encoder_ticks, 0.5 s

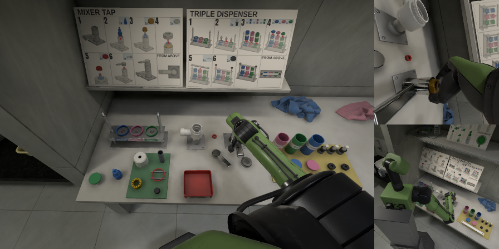R joints -8 36 100 -53 2, 459 -450 116, 5 -57 -82, 100 7 1, 29, tips 15 17 124, 15 77 125, 6 43 74, -10 40 66. Torso joints 880. Base. Head -25 53. Camera 117 -31 787, 55 -25 -80, -42 -91 0
1957,2462,3182,1443,2073,29,15,17,124,15,77,125,6,43,74,-10,40,66,880,0,0,2048,1764,2650

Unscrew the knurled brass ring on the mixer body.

2087,2434,3118,1139,2646,29,15,17,124,14,77,125,6,43,74,-10,40,66,880,0,0,2048,1764,2650
